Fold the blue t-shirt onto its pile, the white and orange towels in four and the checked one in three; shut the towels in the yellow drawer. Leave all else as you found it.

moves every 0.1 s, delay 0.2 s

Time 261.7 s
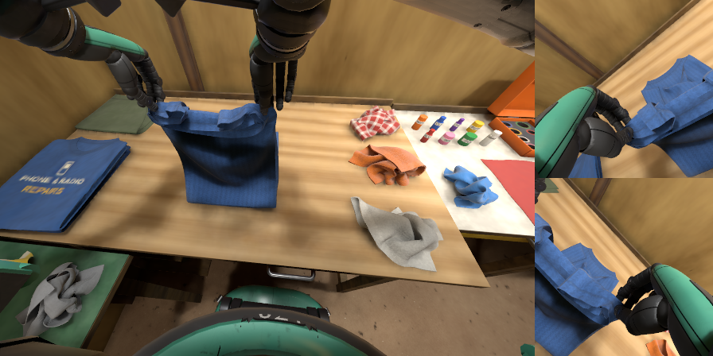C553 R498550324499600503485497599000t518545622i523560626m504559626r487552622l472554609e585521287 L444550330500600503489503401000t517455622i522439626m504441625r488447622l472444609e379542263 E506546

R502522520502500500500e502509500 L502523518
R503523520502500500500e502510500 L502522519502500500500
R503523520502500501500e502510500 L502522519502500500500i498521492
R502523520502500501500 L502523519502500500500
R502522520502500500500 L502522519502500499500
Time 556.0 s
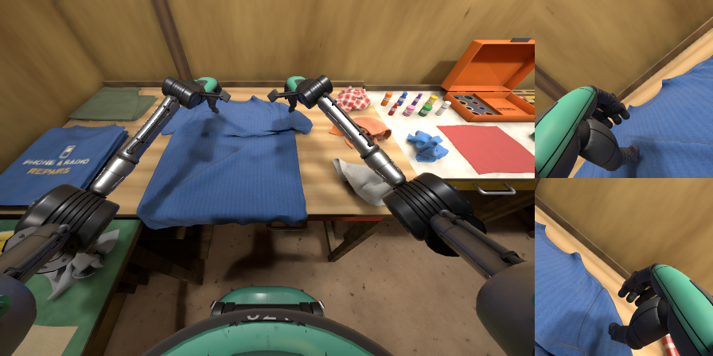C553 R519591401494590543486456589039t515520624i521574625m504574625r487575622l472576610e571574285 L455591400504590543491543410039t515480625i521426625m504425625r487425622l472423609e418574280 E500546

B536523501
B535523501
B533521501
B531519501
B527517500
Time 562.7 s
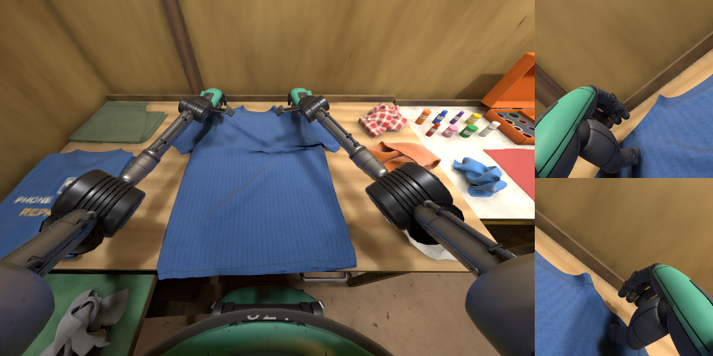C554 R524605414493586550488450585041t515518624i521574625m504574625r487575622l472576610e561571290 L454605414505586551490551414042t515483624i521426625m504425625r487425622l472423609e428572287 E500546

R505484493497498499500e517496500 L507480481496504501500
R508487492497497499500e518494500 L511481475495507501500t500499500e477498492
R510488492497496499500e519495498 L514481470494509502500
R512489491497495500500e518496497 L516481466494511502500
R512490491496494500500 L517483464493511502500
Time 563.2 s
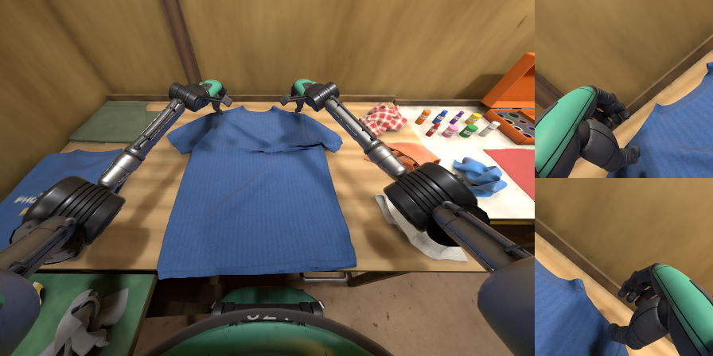C554 R527597409492589546484454587040t515519624i521574625m504574625r487575622l472576610e569570289 L458595404507590544484544412041t515481624i521426625m504425625r487425622l472423609e420573284 E500546

R513490491496494499500 L518482464493511502500
R513491491497495499500 L518482464493511502500
R513491491497495499500 L517481465494511502500
R512490491497495499500 L517481465494511502500
R512490492497495500500 L517481465493511502500
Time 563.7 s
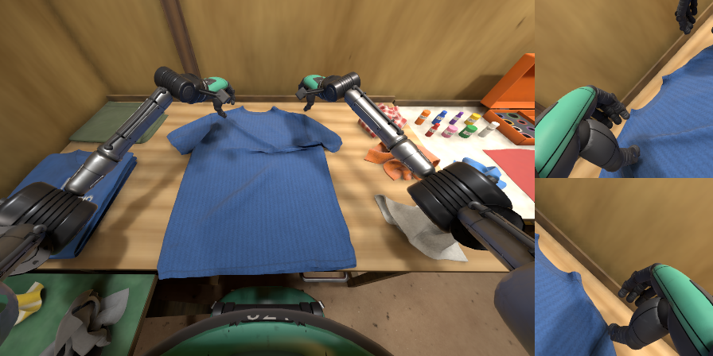C553 R533592404490591540475459588040t515519624i521574625m504574625r487575622l472576610e579568287 L467585385510594532465534413040t515481624i521426625m504425625r487425622l472423609e410571280 E500546

R512490492497495500500 L518481465493511502500
R512491492497494499500 L518483465493511502500
R512493492497494499500 L520486465494511502500
R511495492496495499500 L522490465495511502500
R510496492497495499500 L524495465497511502500
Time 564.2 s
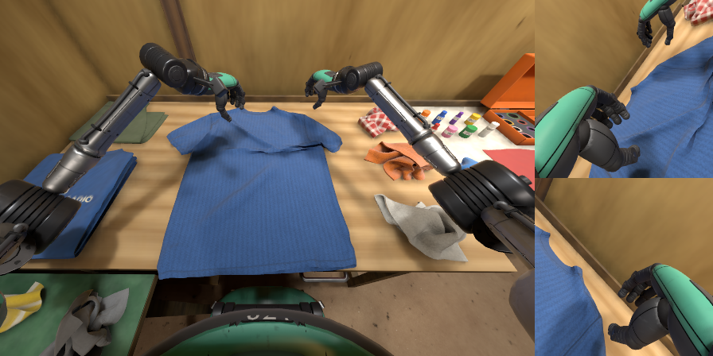C553 R540587400487593533465464587040t515519624i521574625m504574625r487575622l472576610e586565286 L477576365511597519447522418040t515481624i521426625m504425625r487425622l472423609e405568279 E500546

R509498493497494498500 L526499465498512502500
R508500493497494498500 L527501466498512502500
R509499493497495498500 L527502466498512502500
R509499493497494498500 L527503465498512502500
R508499493497494499500 L527502466498511502500
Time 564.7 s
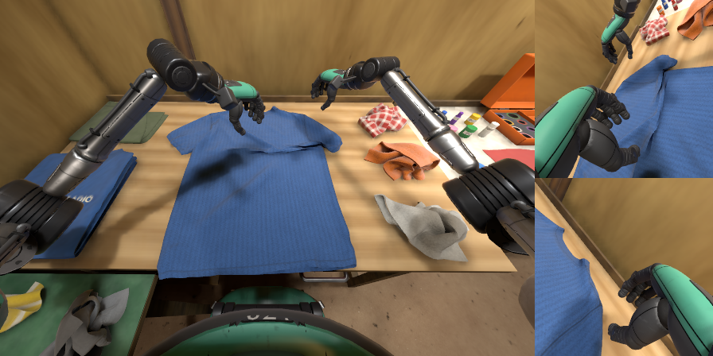C553 R545586396487595527456470585040t515519624i521574625m504574625r487575622l472576610e590563285 L490575347510599513430516430040t515481624i521426625m504425625r487425622l472423609e406568279 E500546

R509500493497494499500 L527502466498511502500
R509500493497495498500 L528502466498512501500
R509500493497495498500 L527503466498512501500e510501507
R508499493497494498500 L527502466498512502500e512500508
R508500493497494498500 L527502466498511502500
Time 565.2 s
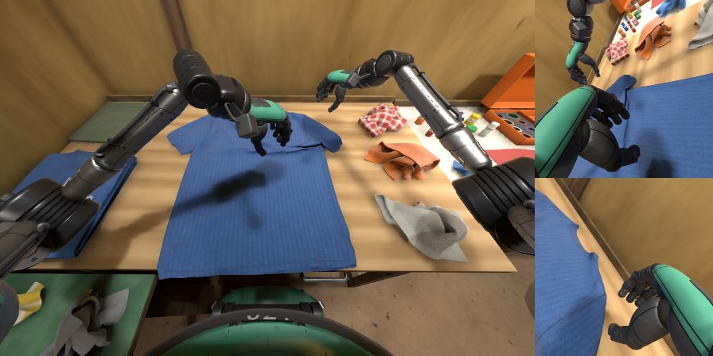C553 R549586392488597521446476581040t515519624i521574625m504574625r487575622l472576610e592561284 L505576328509599508416512447040t515481624i521426625m504425625r487425622l472423609e411570281 E500546

R508498494497494498500 L527502465498511502500
R508500493497494499500 L527503465498512502500
R508499493497494499500 L526504467499512502500
R508501494497494498500 L525506469499511502500
R506502494497494498500 L523508471499510501500
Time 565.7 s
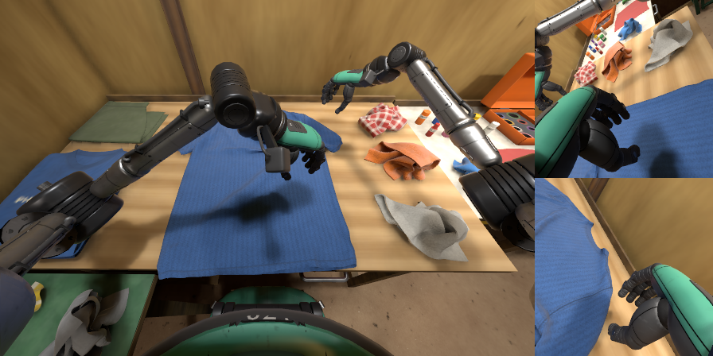C554 R554586388489598514437482575040t515519624i521574625m504574625r487575622l472576610e593559284 L519578309506600503406507466040t515481624i521426625m504425625r487425622l472423609e419571285 E500546

R504504494498494498500 L521512474499508500500
R504505495498494498500 L519515476499507500500
R504506496498494498500 L518516477500507500500
R503506496498494498500 L517517478500507500500
R502506496498493498500 L517518478500507500500
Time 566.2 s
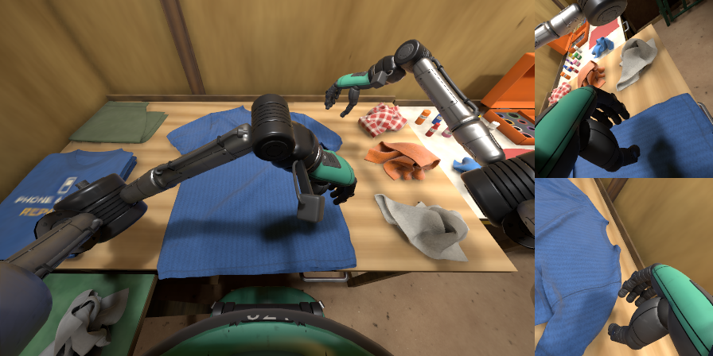C554 R557588385491599509428488568040t515519624i521574625m504574625r487575622l472576610e593558285 L531584295504600501402504481040t515481624i521426625m504425625r487425622l472423609e428574286 E500546

R502506496499493498500 L517517478500507500500
R503507495499494498500 L517517479500507500500
R504507495498495498500 L516516480500506500500
R503505496498495498500 L514515482500506500500
R502503498499496499500 L511512486500505500500
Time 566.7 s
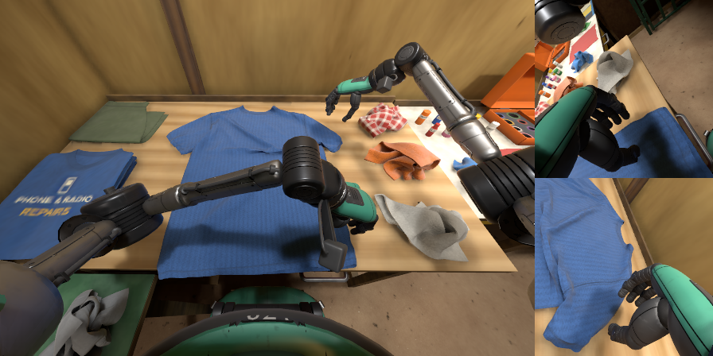C554 R559592382494600505420492559040t515519624i521574625m504574625r487575622l472576610e592557286 L540594283504600501400504494040t515481624i521426625m504425625r487425622l472423609e435578285 E500546

R501502498499497499500 L508508490
R500501499 L504503495500501499500
R500500500500499500500 L501501498
R500500500
hold
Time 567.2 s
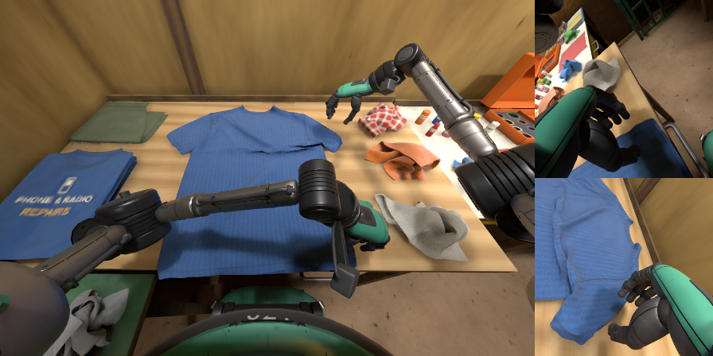C554 R560593381496600503417495555040t515519624i521574625m504574625r487575622l472576610e590557287 L545599278504600501400504500040t515481624i521426625m504425625r487425622l472423609e440580283 E500546

Rt500501500i500499500m500499500r500498500 Li500501500m500501500r500501500l500501500
R500501499t501504500l500498500 L500501500t500499500r500503500l500504500
R500504499t500501500r500499500l500501500 L500503500t500491498i499505499m500503499
R500508500t500504500i500498500l500499500 L501506500t500497500i500502500m500503500
R501512500t500499500i500499500m500499500 L501508500t500494500i500503500m500502500
R501516499t500501500 L502511500500500501500t499503501i500499500m500500501
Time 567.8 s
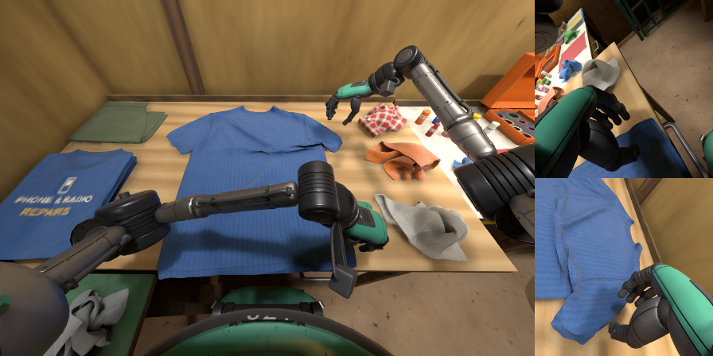C554 R560595381496600503416495555037t515521624i521573625m504574625r487573622l472576610e590557287 L545600278504600501400504500034t516477624i521429625m504427625r487428622l472427609e439580283 E500546

R501519499t500499500 L502513500t500497500i500502500m500501500
R501520499 L502514500t500502500i500499500
R502519499 L502514500t500501500m500501500
R501517499 L502512500i500499500
R501514500 L501511500
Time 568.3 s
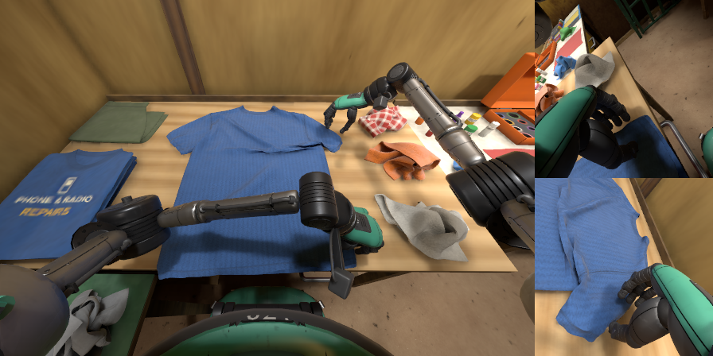C554 R560604381495600503416495554036t515521624i521572625m504573625r487573622l472575610e589560286 L546606278503600500400503500031t515476624i521430625m504429625r487428622l472427609e439582282 E500546

R501511500 L500509500
R500509499 L500507500
R499507499e501499500 L500506500
R500506500 L500505500
R501504500 L500504500
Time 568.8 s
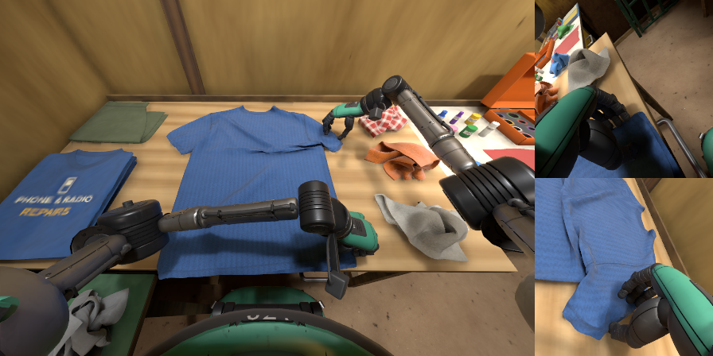C554 R560611381495600503416495555036t515521624i521572625m504573625r487573622l472575610e588562286 L546611278503600501400503500033t515477624i521429625m504429625r487428622l472427609e439584280 E500546

R499504500
R500502500 L500503500
hold
hold
R499502500t500501500m500499500r500498500l500501500 L499503500m500502500r500501500l500501500
R498503501t500505499i500498500r500494500l500495500 L498504500t500496500i500502500r500505500l500505500
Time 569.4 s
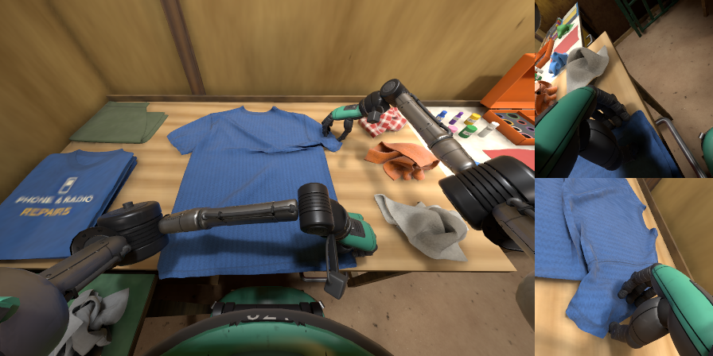C553 R561613381495600503416494555036t515521624i521572625m504572625r487573622l472575610e588562286 L546613278503600501400503500033t515477624i521429625m504429625r487428622l472427609e439584280 E500546

R498503501t501517496i500492498m500496499l500494500 L497504500t501484497i500508499m500505499r500506500l500506500
R498503502t503528492i500487497m500493498 L497504500t503472491i499515496m500508497r500506500
R498503502t504532488i499483495m501491497r500497500l500496500 L498504500t504467488i499517495m500510497r500504500l500503500
R499502501i499486496m501492498r500497500l500496500 L498503500i499514496m500509498r500504500l500504500
R500501501t502514494i499488497m500494499r500496500l500495500 L497501500t502486494i500511497r500504500l500504500
R499501501m500495500r500496500 L497501500t502485493i500512496m500506498r500505500l500505500
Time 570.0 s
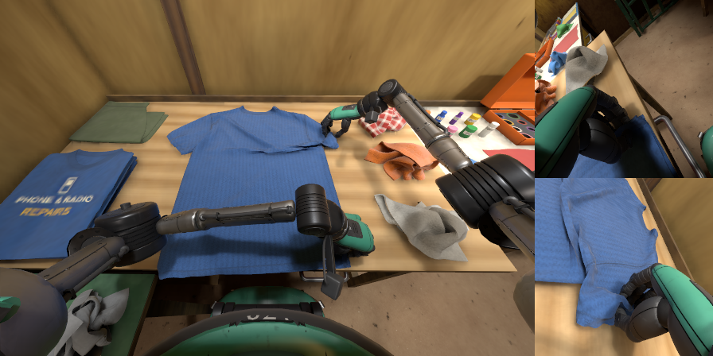C553 R559613382495600503416494555004t517544618i521562623m504565623r487567622l472570610e587562287 L545613278503600501400503500001t516455619i520440623m504438623r487435622l472433609e437585279 E500546

R498501501t502514494i500486497r500496500l500496500 L497502501i500513496m501507498r500505500l500505500
R498502502t502516493i500485496m500494499r500496500l500496500 L497502501t502484492i500514495r500504500
R498502502r500496500 L496502500t502483492i500515495m501507498r500503500l500503500
R498502502t502518491i499485494m500494498l500497500 L496502500t502482491i499516495m500508498r500503500
R498502501t502519491i499484494m500494498r500497500l500497500 L497502500t502481491l500502500
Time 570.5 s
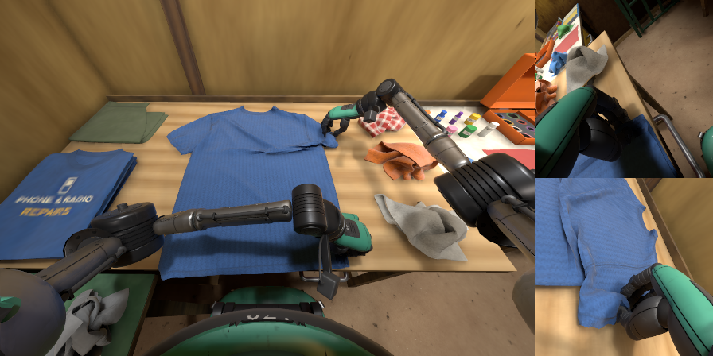C553 R559613382495600503416494555002t516544620i521561624m504561623r487561622l472563610e586562288 L544613278504600501400504500000t517455619i521440624m504441624r487441622l472440609e436585279 E500546

R498502501t502520491 L497502500m500509497
R498503502t503521490i500483494m501494498 L497503501t502479490i499517494m500509497r500503500l500502500
R498503502m501493498r500499500 Li500518493l500502500
Rt503521489i500481493r500499500l500499500 Lt503478489m501510496l500502500
Rm500492497r500498500 Li500519493m501510496r500502499l500502500
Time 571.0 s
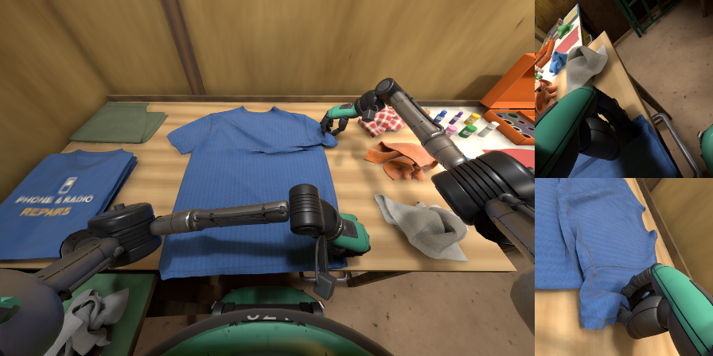C553 R557613383495600503416494555001t516545620i520561625m504560624r487557622l472559610e585561288 L543613278504600501400504501000t516455620i520441625m504442625r487444622l472443609e435585279 E500546

Rt503522489l500498500
R499503500i499481493 Lt502477488r500502499
Li499519492m500511496l500501500
Ri499480493m501492497r500499500 Lr501502500
Rt503523488 Li499520492
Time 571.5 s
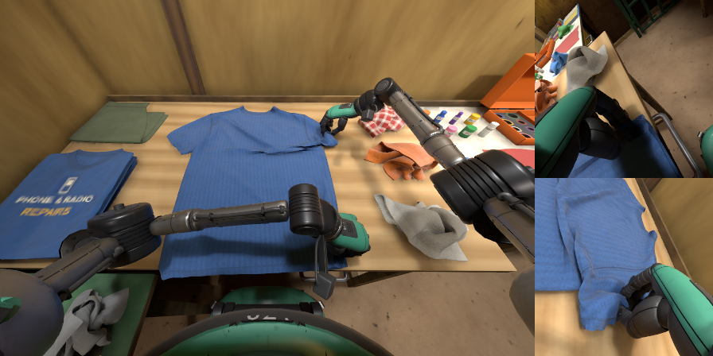C553 R557613383495600503416494555000t516544621i520561625m504559624r487555622l472557610e585561289 L543613278504600501400504501000t517455621i521441625m504442625r487446622l472445609e435585279 E500546

Ri500480492l500499500 Lt502476487m501511495l500501500
Rt503524488m500492497r500499500
Ri501480492 Lr500502500
hold
Rt503525487i500479492m501491496r500499500l500499500
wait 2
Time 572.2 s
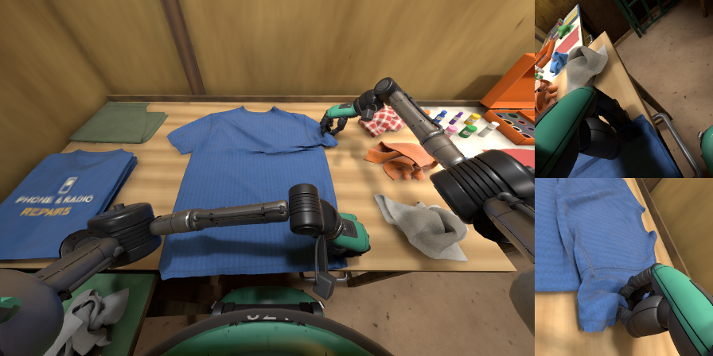C553 R557613383495600504416494555000t518544621i523560626m504557625r487553622l472556610e585561288 L543613278504600501400504501000t517456621i521441626m503443625r488448622l472447609e435584279 E500546

R500503500m500492496r500499500l500499500 L498503501t503475487
R498502500 L497503501
R496499500i496479491 L497501501
R492495500499499501500t501525487m500495498 L495499500499500502500i499521491
R489490501499499502500i497478491 L494496500
R487485501499499502500 L493493500500500501500l500501500
R485483501499498502500 L493491499m501512495
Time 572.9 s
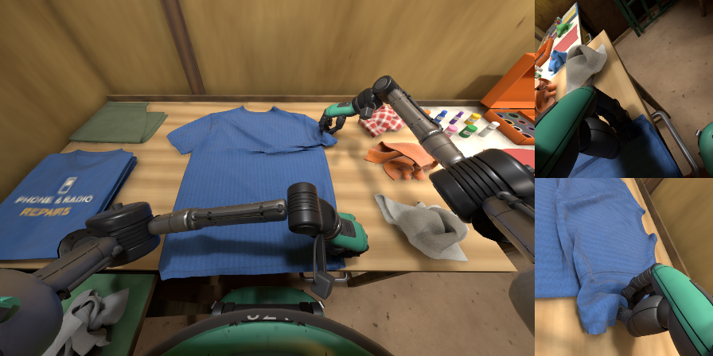C554 R555611383494600502416494554000t517545621i518561626m504553623r487552622l472554610e584561288 L541612278502600500400503501000t518456621i523441626m503442626r488448622l472447609e434584279 E500546

R485482501500498503500t503525487m501495498r500499500l501499500 L493491498500500501500i494520492
R485483501499499503500i501476491 L493491499
R485484501499499503500 L493491500500500501500t501474486
R485484501499499502500t503525486 L493491500i501521491r500501500
R486485500499499502500t502525486 L494491499500500501500m501510495
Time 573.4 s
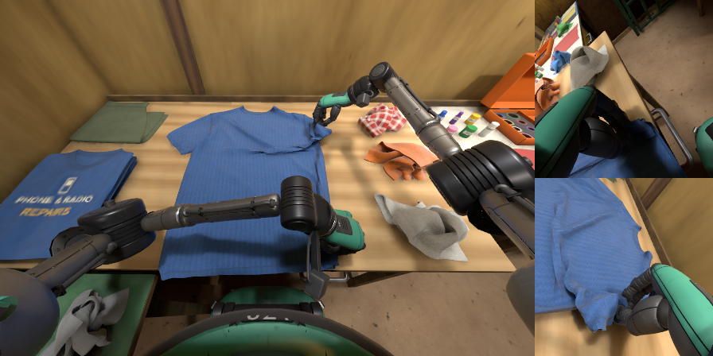C553 R547602384490599501415491552000t517546622i515562626m504553623r487551622l473554610e582559291 L538608278501600500400501500000t517456621i518441626m503444626r488449622l472448609e432583280 E500546

R488487500500499502500l500499500 L495493499
R492490501500499502500 L496495499l500501500
R495493501m500494497 L497497499i499522491m501510495
R497497500
L500499500
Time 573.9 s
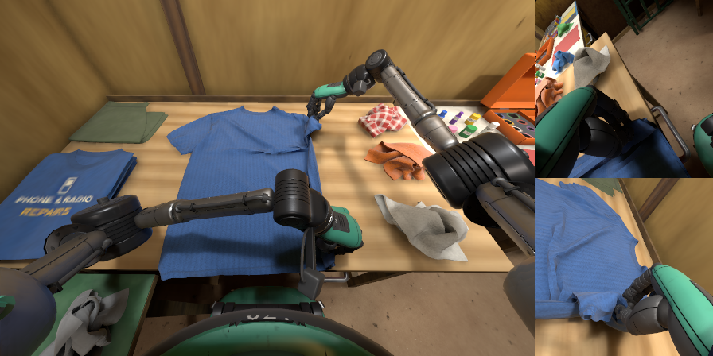C553 R541596384486599500414488550000t517546622i515562626m504553623r487551622l473553610e579556292 L535604277500600500400500501000t518455622i521441626m503445625r488450622l472448609e430581281 E500546

Rr500499500
Ri504475491 Lr500501499
hold
hold
Rt502526486i504475490
Rm501495498
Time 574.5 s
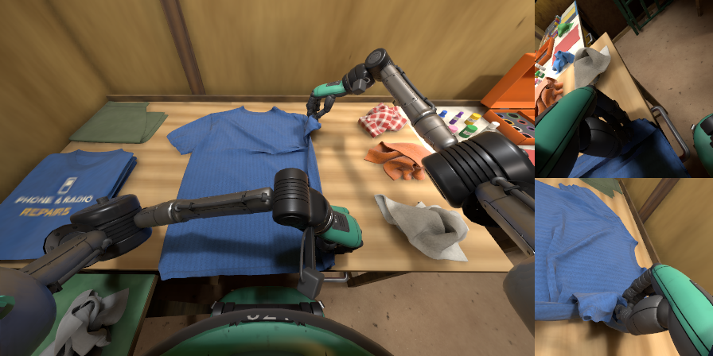C553 R540595384486599500414488550000t517546622i515561627m503552623r487550622l473552610e579556292 L535604277500600500400500500000t518456622i520441626m503445625r488450621l472448609e430581281 E500546

R499498500 L499499500
R497496500500499501500r500499500l500499500 L498498499500500501500
R493493500i489478491m501497499 L497496499
R490490500499499502500 L495494499
R487486500499498502500i488480492 L493493500500500501500
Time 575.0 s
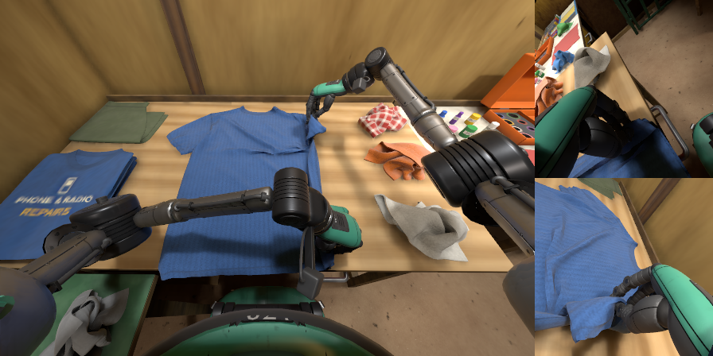C553 R539594384485599499414487550000t519549621i532558626m504549622r487550622l473552610e579556293 L534603277500600500400500500000t518456622i520441626m503445625r488450621l472448609e430581281 E500546

R484484501500498503500m500496498 L492492499500500502500
R483484501500499503500t501524487i489478491 L492491499
R484484501499499503500i494475489 L492490499500500502500
R483483501499498503500i495474489 L492491499
R483484501499498503500 L492491499500500502500
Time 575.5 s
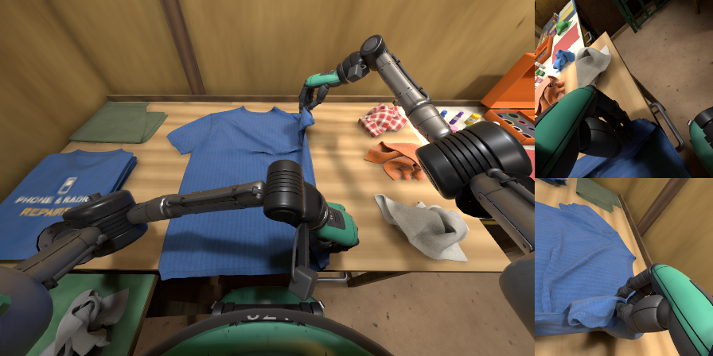C553 R532587384481598498414484548000t518549621i524562628m504550622r487549622l473552610e576553295 L530599277498600500400498501000t518456622i520441626m503445625r488450621l472448609e428579282 E500546

R483487501500499503500 L492493499
R484492500500499503500l500499500 L492495499500500502500
R483499500500499503500r500499500 L492499500500500502500
R483506500501499502500 L492502500500500502500
R483512500501500502500 L492505499500500502500
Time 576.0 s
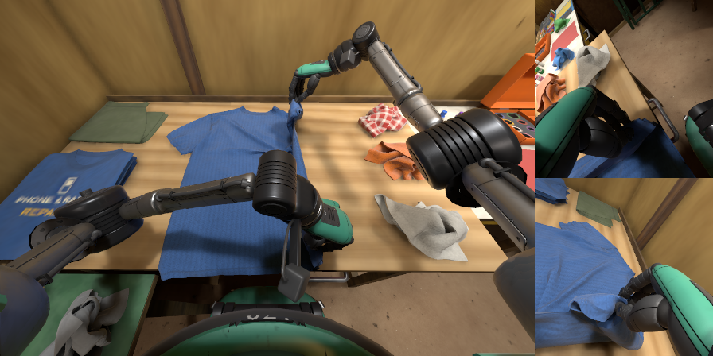C553 R522581385475597496413480545000t519549621i521563628m504549623r487549622l473551610e570550297 L526596277494600500400494500000t518456622i520441626m503445625r488450621l472448609e426577283 E500546

R483515500501500502500 L492507499500500503500
R483516500502500502500 L492507499
R483516499502500502500 L492507500500500502500
R483516499501500502500 L491507500500500503500
R483515500501500502500 L492507499500500503500
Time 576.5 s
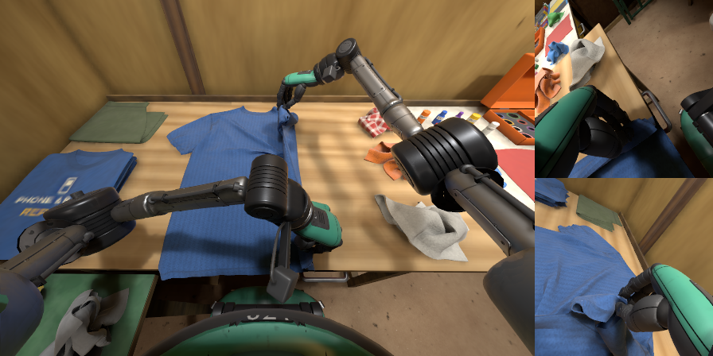C553 R513588385472596498414475544000t519549621i521563628m504549623r487548622l473551610e566553297 L521599276491600500400491500000t518456622i520441626m503446625r488450621l472449609e423577282 E500546

R482515500501500502500 L492507499500500502500
R483515500501500502500 L492507499500500502500
R483515500502500502500 L492507499500500503500
R483516500502500502500 L492507499500500503500
R483515499501500503500 L492508500500500502500
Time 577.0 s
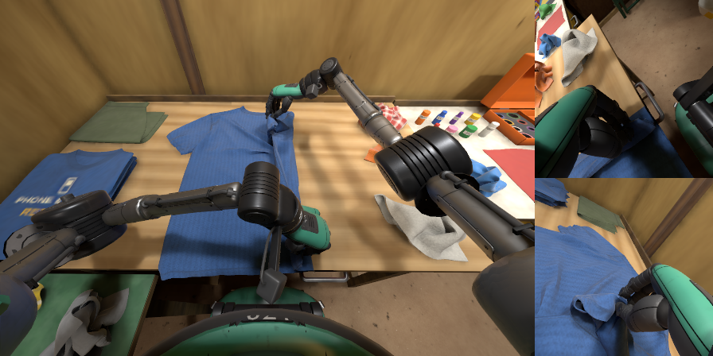C553 R504596385468595500415472544000t519549621i521563628m504549623r487548622l473551610e560557296 L517603276486599500401486500000t518456622i520441626m503446625r488450621l472448609e420577280 E500546

R483515499501500503500 L492508500500500502500
R483515500 L492507499500500502500
R484513500501500501500 L493506499500500502500
R488510500501501502500 L494505500500500502500
R492507500 L496503500
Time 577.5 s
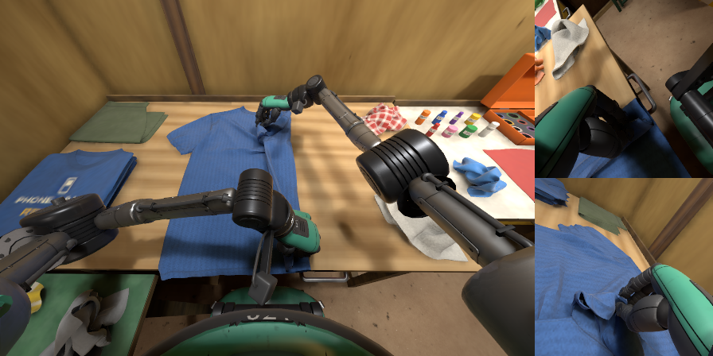C553 R494604385465593502416467543000t519549621i521563628m504549623r487548622l473551610e553558296 L512607276482598500402482500000t518456622i520441626m503446625r488450621l472449609e417577279 E500546

R496504500 L498501500500500501500
hold
hold
hold
hold
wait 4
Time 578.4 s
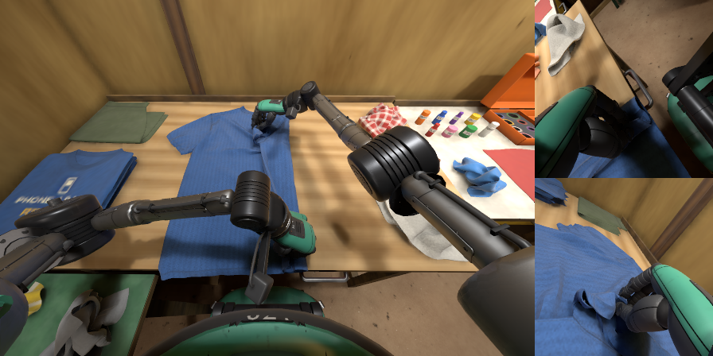C553 R491607385463593502417466544000t519549621i521563628m504549623r487548622l473551610e549556296 L511608276480598500402480500000t518456622i520441626m503446625r488450621l472448609e415577278 E500546

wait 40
R500500500501499500500 L500500500500500501500
Rt499515492i499477491m500499499r500502500l499502500 L500500500500500502500t500481491i500517493m501506496r500498501l500498500
R499499501501500501500t497498500i499488496m500505502r500507500l500505500 L500500499500500502500t498497499i501507497m501500499r500493501l499495500
R499499501501501501500t496489503i499493498m500507503r500507500l500508500 L500500499500500503500t497508502i501501499m501497500r500492500l500493500
R499500501t495481504i499498498m500513503r501507499l500511500 L499500500500500503500t496514503i500496499m500493500r500493499l500491500
R499500501501500501500t495486503i499495497m500509502r500505500l500505500 L499500500500500502500t497511503i500498500m500496500r500495500l501494500
R498499501501500501500t498485501i500503498m500510501r500509500l500506500 L499500500500500502500t498512501i500493500m500492500r500492500l501492500
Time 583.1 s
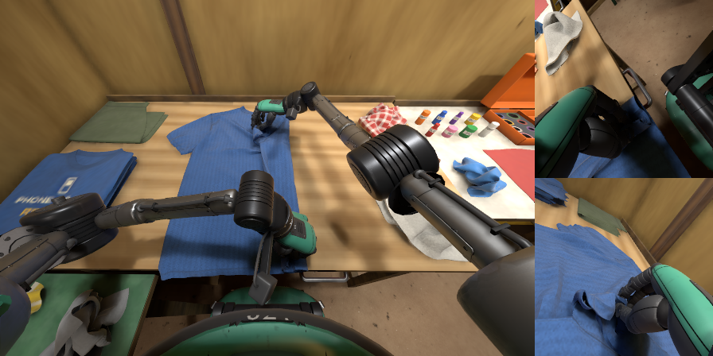C553 R491607385462593504417464543000t518546622i521562627m504552624r487554622l473555610e549556296 L511608276477597500403477500000t518457622i521442626m504443625r488445622l472444609e417577279 E500546

R499499501t500498500i500501500m500501500r500504500l500502500 L499499500500500503500t500503500i500498500m500498500r500496500l500496500
R499499501501500500500t501496500i500507501m500505500r500508500l500507500 L499499499500500503500t500505499i500494500m500494500r500493500l500493500
R499499501502500501500t501500500i500504501m500501500r500503500l500504500 L499499500500500503500t501500500i500498500m500499500r500498500l500497500
R498500501t500494500i500508500m500507500r500508500l500508500 L499500500t500505500i500494500m500494500r500493500l500493500
Rt500499500i500501500m500501500r500501500l500501500 L499500500500500502500t500502500i500498500m500498500r500497500l500498500
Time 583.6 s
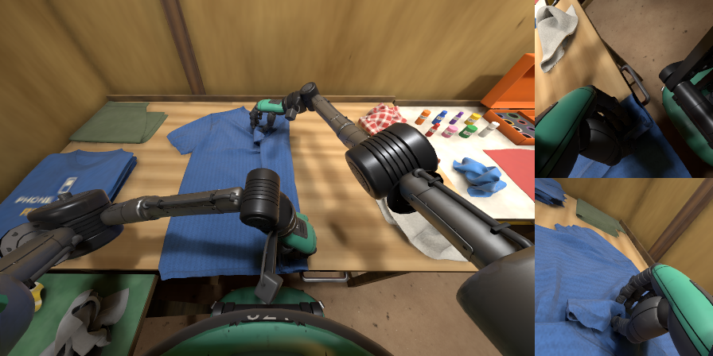C553 R490607386462592505417463543018t515530625i521562625m504563626r488562621l472564610e547555297 L510608276472596500404472500020t515471624i521436625m504436625r488437621l473434609e419576281 E500546

R498498501501501500500t500495500i500506500m500505500r500506500l500506500 L499499500500500503500t500506500i500494500m500494500r500493500l500494500
Rt500495500i500505500m500505500r500505500l500505499 L499499500
R500500500500500501500 L500499499500500501500m500496500
hold
Rl500501500 L500500500
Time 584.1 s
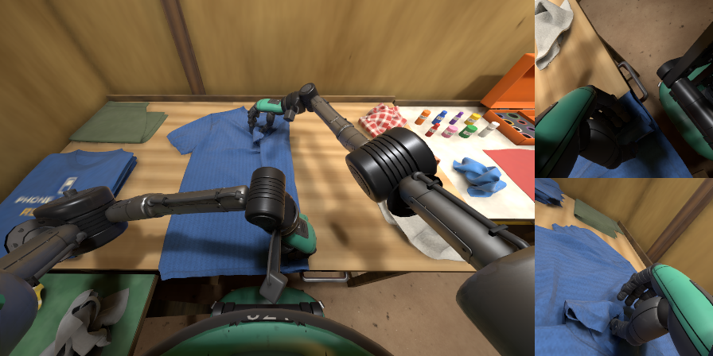C553 R489607387461592507418462543030t515524625i521570625m504570626r488570621l473572610e548557296 L509608276468595500405468500033t515477624i521429625m504429625r488428621l473427609e421576282 E500546

L500500500
hold
hold
hold
hold
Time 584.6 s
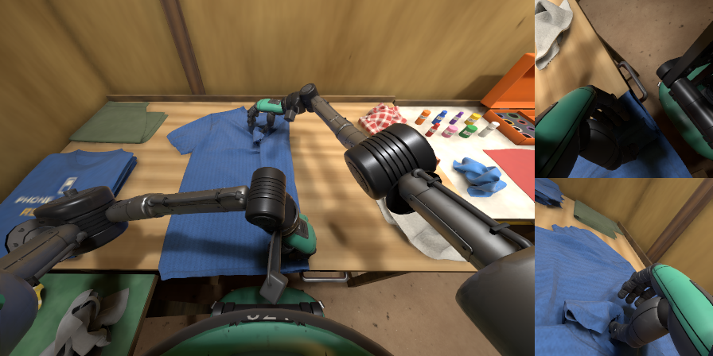C553 R489607387460591507418461542036t515521625i521572625m504573626r488573621l472575609e547555296 L509608276468595500405468500035t515478624i521428625m504428625r488427621l473426609e421576282 E500546

R499499499 L498500500
R497500498 L496500500
R494500496 L492500500500500499500
R492500495 L489501500500500498500
R490500494 L487502500500500497500
R488501493e507511496 L486501501500500497500
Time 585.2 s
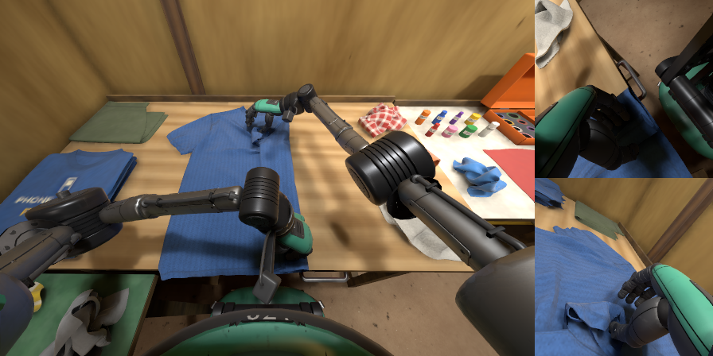C553 R487607385460591507418461542036t515521625i521572625m504573626r488573621l472575609e548558296 L507608276469595500405469500035t515478624i521428625m504428625r488427621l473426609e418576281 E500546

R487501493e505509497 L485501502500499497500
R487501494e501506497 L485501502500498496500
R486499495e497503498 L486501503500496496500
R486500495e496502498 L486500504501495495500
R486501495e495502498 L486500503501495495500
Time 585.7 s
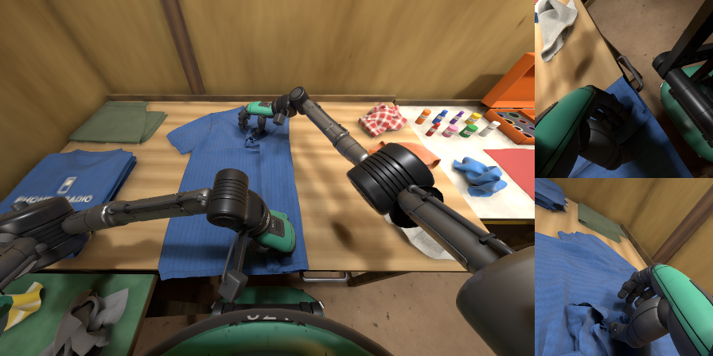C554 R481607382460591507418461542036t515521625i521572625m504573626r488573621l472575609e550563294 L499609277475597499403475498035t515478624i521428625m504428625r488427621l473426609e407574275 E500546

R487500495e497501499 L486500504500495495500
R490498495e502501499 L486498507500495495500
R494494494500500499500e508503499 L487496510501495495500
R501489491500500498500e517506498 L488491517501493494500
R507484488500499498500e524506498 L489487524501492494500
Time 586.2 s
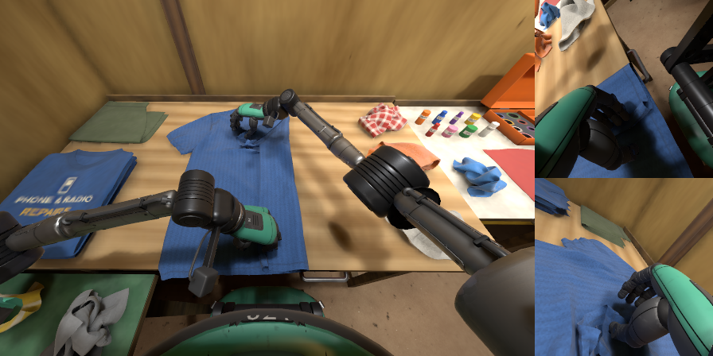C554 R474607380460592507418461542036t515521625i521572625m504573626r488573621l472575609e549564293 L492608280485599499402485489035t515478624i521428625m504428625r488427621l473426609e395571266 E500546

R511482487500499498500 L490485528502491495500
R511482487499499498500 L490485528502491495500
R511481487498498498500 L489484528502491494500
R511481487499498498500 L489484528502492494500
R510481486499499497500 L490485527502492494500
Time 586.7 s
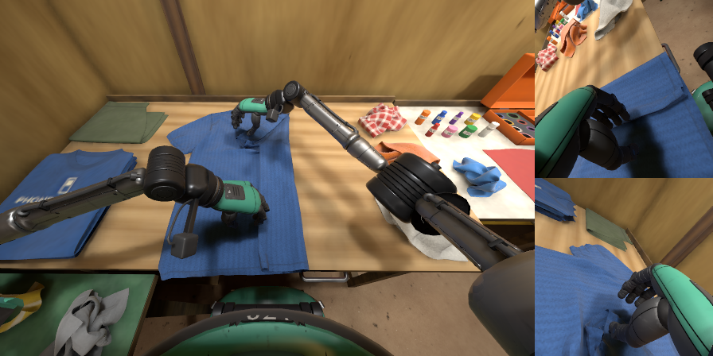C553 R479598373464593506416465542036t515521625i521572625m504573626r488573621l472575609e561567292 L487601293496600500404496474035t515478624i521428625m504428625r488427621l473426609e387564261 E500546

R510482486499499497500 L490485527502491494500
R510482488499499498500 L490486525501492495500
R509485490499499498500 L491488522501493495500
R506488493 L494491516501495496500
R504492495 L496494511501496498500
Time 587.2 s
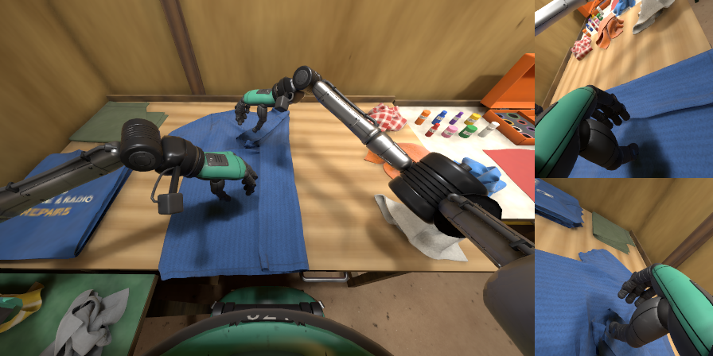C553 R484589366468595504414469540036t515521625i521572625m504573626r488573621l472575609e570566291 L482593308506600503409507460035t515478624i521428625m504428625r488427621l473426609e383559258 E500546

hold
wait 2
L500500500
hold
hold
R506498500500500499500t500501500i500499500m500498500r500498500l500499500 L499499502
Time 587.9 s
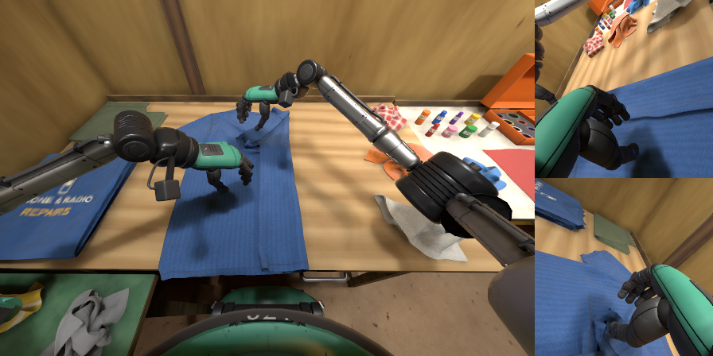C553 R486586365469595504413470540036t515521625i521572625m504573626r488573621l472575609e573565291 L480591312509600504411510455035t515478624i521428625m504428625r488427621l473426609e383558257 E500546

R513497499 L499499505500499500500
R523495499501500498500r500499500 L498498510500497500500
R532494499501500497500l500499500 L496498514500496500500
R539492500501501496500 L495497517500496500500
R543491499501501496500 L495497519500496500500
